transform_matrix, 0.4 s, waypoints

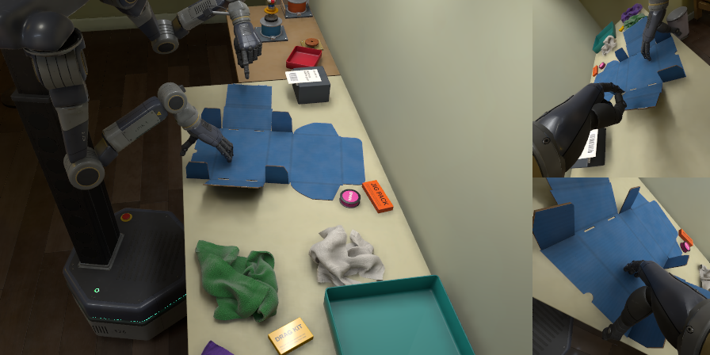R 355 -49 25, -18 -5 -98, 95 26 -19, 96, tips 15 -21 118, 21 114 119, 4 117 120, -13 116 116, -28 113 96. L 437 268 140, 4 -8 -100, -44 89 -9, 0, tips 33 -78 95, 29 -109 121, 6 -40 64, -10 -38 59, -22 -37 54. Base. Camera 652 -1177 1034, -7 72 -69, 99 10 0
right matrix: -0.270 0.945 -0.183 0.355 0.963 0.264 -0.055 -0.049 -0.004 -0.191 -0.982 0.025; gripper: 0.096; thumb: 0.015 -0.021 0.118; index: 0.021 0.114 0.119; middle: 0.004 0.117 0.120; ring: -0.013 0.116 0.116; little: -0.028 0.113 0.096
left matrix: -0.895 -0.444 0.041 0.437 -0.446 0.891 -0.078 0.268 -0.002 -0.088 -0.996 0.140; gripper: 0.000; thumb: 0.033 -0.078 0.095; index: 0.029 -0.109 0.121; middle: 0.006 -0.040 0.064; ring: -0.010 -0.038 0.059; little: -0.022 -0.037 0.054
base: 0.000 0.000 0.000

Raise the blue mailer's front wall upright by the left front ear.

right matrix: -0.286 0.930 -0.233 0.350 0.958 0.276 -0.072 -0.050 -0.003 -0.244 -0.970 0.014; thumb: 0.016 -0.022 0.118; middle: 0.006 0.124 0.119
left matrix: -0.895 -0.444 0.040 0.438 -0.446 0.892 -0.078 0.268 -0.001 -0.088 -0.996 0.139; gripper: 0.075; thumb: 0.024 0.010 0.123; index: 0.022 -0.125 0.111; middle: 0.005 -0.087 0.116; ring: -0.013 -0.065 0.109; little: -0.023 -0.044 0.090
base: 0.000 0.000 0.001
